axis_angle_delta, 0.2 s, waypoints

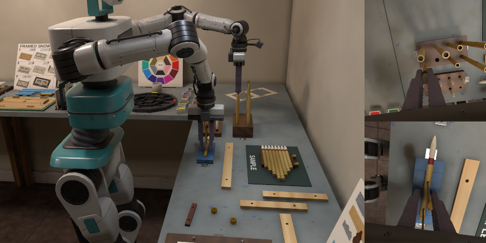R 409 32 31, 0 0 -100, 100 -5 0, 24. L 540 333 171, 0 0 -100, -4 -100 0, 10. Base. Camera 447 -1201 628, -9 92 -37, 100 9 -3

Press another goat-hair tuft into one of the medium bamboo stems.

right position: 0.1 0.1 -0.1; rotation: -0.25 0.95 0.17 0.1
left position: 0.0 0.1 -0.9; rotation: -0.73 0.68 -0.04 0.2; gripper: 0.0
base: 0.0 0.0 0.0
